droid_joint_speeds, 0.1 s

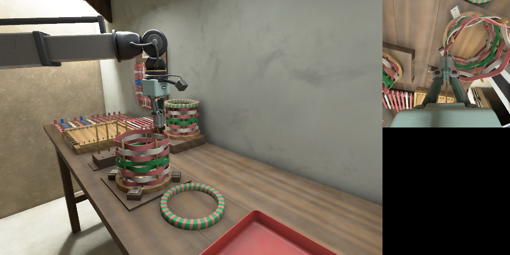R joints 31 94 144 144 0 -94 41, 690 -381 168, 0 0 -100, -95 -31 0, 0. Torso joints 650. Base. Camera 364 -893 327, 65 71 -28, 74 -67 0

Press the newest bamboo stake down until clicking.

[0.00, 0.16, 0.005, 0.005, 0.00, -0.15, 0.00, 1.00, -0.004, 0.000, 0.000, 0.00]
